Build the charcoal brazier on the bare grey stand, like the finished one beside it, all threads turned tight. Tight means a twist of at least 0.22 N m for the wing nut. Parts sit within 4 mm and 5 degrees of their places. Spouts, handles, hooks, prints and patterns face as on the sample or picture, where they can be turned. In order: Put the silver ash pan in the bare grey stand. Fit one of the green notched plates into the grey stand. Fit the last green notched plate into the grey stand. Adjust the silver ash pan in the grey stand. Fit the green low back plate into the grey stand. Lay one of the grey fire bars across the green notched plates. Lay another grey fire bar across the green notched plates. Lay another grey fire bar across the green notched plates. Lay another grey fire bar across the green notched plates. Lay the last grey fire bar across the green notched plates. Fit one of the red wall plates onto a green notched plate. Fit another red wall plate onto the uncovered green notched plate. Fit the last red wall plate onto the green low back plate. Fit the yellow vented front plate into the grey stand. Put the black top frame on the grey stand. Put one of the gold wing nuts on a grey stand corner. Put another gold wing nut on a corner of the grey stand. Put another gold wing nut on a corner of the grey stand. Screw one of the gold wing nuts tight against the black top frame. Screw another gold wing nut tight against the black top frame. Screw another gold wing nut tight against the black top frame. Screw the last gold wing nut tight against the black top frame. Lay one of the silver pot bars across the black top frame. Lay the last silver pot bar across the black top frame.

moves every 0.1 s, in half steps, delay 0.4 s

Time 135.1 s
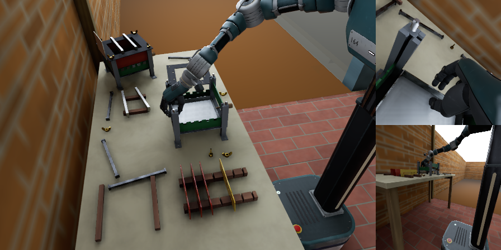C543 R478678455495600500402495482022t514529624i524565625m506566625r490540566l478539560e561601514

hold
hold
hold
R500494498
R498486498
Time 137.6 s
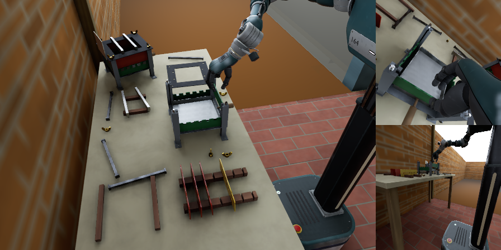C543 R524654462495600500402495482022t514529624i524565625m506566625r490540566l478539560e582588542

R502530498t501517495i499493498m500493497r500501498l501501498
R502526498t500503499i500498499m500498499r500501500l501500500
R504516498t501509497i499495498m500495498r500500498l500501498e498498500
Rt500493502i501503501m500503502r500500501l500500501
Rt500491503
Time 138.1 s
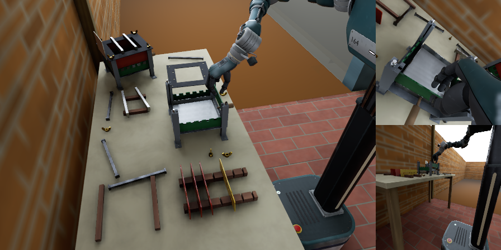C543 R524660463497600499402496482011t515535623i524561625m506561624r490540566l478539560e582590541

Rt499490503
Rt500497501i500502501
hold
Rt500507499i500497500m500497500
Rt500507500i500495500m500496500
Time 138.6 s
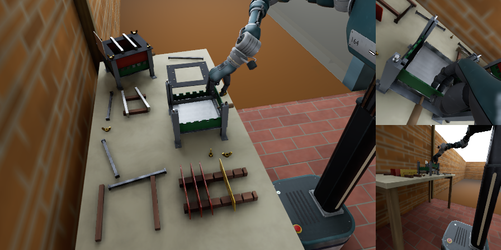C543 R524663463496600499402496482011t515533624i524560625m506560625r490541566l479539559e581591541

Ri500495500m500495500
Rt500505500i500495500m500495500
Rt500505500i500494500m500495500
Rt500503500m500495500
Rt501513495i498494497m500495497r500500499l500500499
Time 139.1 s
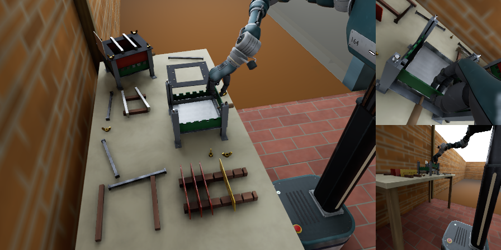C543 R524663463496600499402496482005t515537625i524557626m506558625r490541566l479539559e581591541

R502500498t504530485i496487493m499489492r500500497l500500498
Rt506543473i495481489m498482487l501500497
Ri495479489m499481488r500500497
Rt507541474r500500497l501501498
Rl500500498
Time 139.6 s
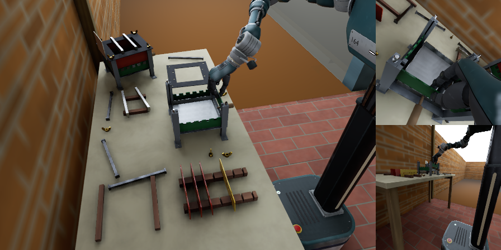C543 R524663463496600499402496482000t515540625i524553626m506553625r490541565l479539559e581591541

Rr500500497l500500498
Rl500500498
Rr500501497l500501498
R500492498
R500472498r500501498l500501498
R500452498
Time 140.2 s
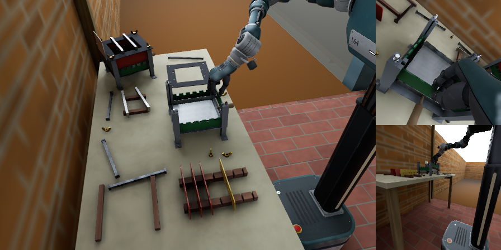C543 R524663463496600499402496482000t515542624i523553625m505553624r490540560l479540554e581591541

R500442498t507541474r499501498
R500436498
R498428498
R484428495
R453450488502498500500
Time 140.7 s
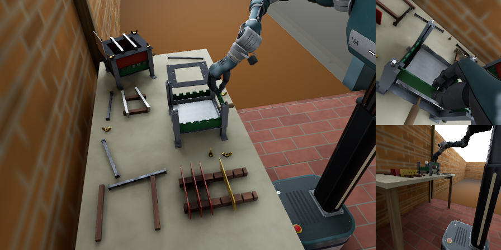C543 R524657463496600499402496482000t515542624i523553625m505553624r490541557l478541552e582589541

R423476484
R407494480e451498460
R405498482500502502500e451496458
R407498482
R407500482
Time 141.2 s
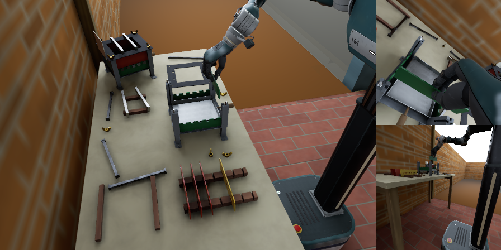C543 R516642461496600499402496481000t515542624i523554625m505553625r490542556l478541551e580584541

R407500482502500502500
R413498483
R431498484t506540475m499480488r500501500l500501499
R455498490
R480498496
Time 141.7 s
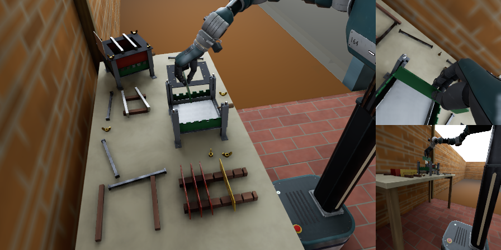C543 R490642457497600499402497482000t515542624i523554625m505553625r490542556l478541551e567585529

hold
R504496498
hold
R504498496500502502500
R506500496500502504500
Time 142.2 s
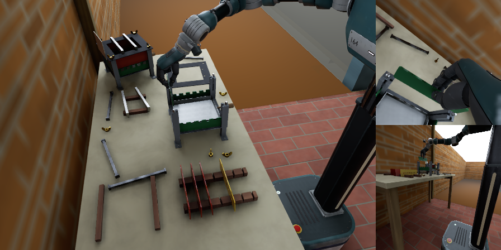C543 R476642455496600500402496482000t515542624i523554625m506554625r490543556l478542551e560586519

R510504499498500506500
R510508499498500506500
R508512501498502506500
R506516498e500502500
R504516498
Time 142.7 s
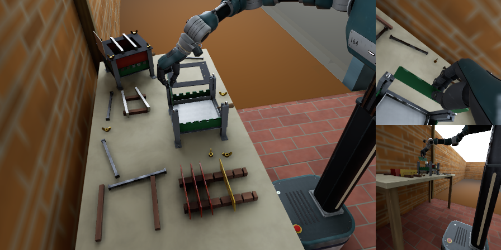C543 R477642454495600500402495483000t515542624i523554625m507554625r490543556l478542551e560586520

R502516498
R502518498
R502516498
R504514498
R504508498
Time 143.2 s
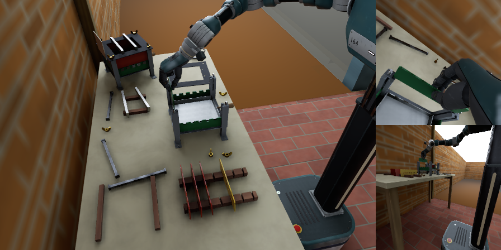C543 R478647455491600498402491484000t515542624i523554625m507554625r490543556l478542551e561588521

hold
hold
R502518498
R502540498
R502558498
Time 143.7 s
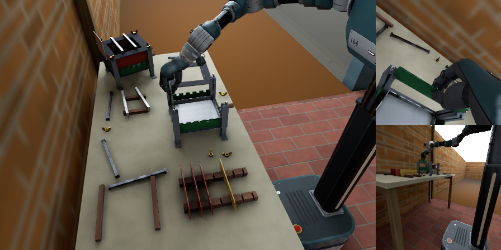C543 R478651454491600498402491483000t515542624i523553625m507554625r490543556l478542551e561590521

R502562498
R504566498500502500500
R504562498
R502548496m498479487e497518484
R502530498
